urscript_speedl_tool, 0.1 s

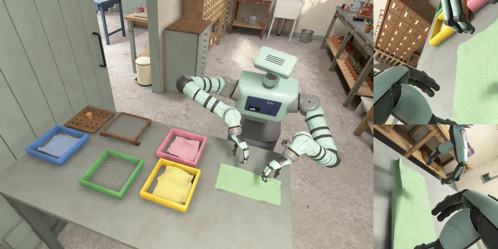R 283 764 703, -6 98 -19, 48 -14 -87, 52, tips 13 7 105, 18 71 105, 3 72 105. L 399 763 591, -7 98 -18, 91 13 39, 52, tips 13 -7 105, 18 -71 105, 3 -71 105. Base. Camera 858, 3 63 77, 100 -4 0

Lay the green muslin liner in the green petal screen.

speedl(in_tool([0.034, 0.045, 0.035, 0.04, 0.20, -0.59]), a=5) # right
rq_move(92) # right
set_thumb([0.000, 0.000, 0.000]) # right
set_index([0.000, 0.000, 0.000]) # right
set_middle([0.000, 0.000, 0.000]) # right
speedl(in_tool([0.010, -0.060, 0.042, -0.09, 0.17, 0.61]), a=5) # left
rq_move(91) # left
set_thumb([0.000, 0.000, 0.000]) # left
set_index([0.000, 0.000, 0.000]) # left
set_middle([0.000, 0.000, 0.000]) # left
set_base([0.000, 0.000, 0.00])
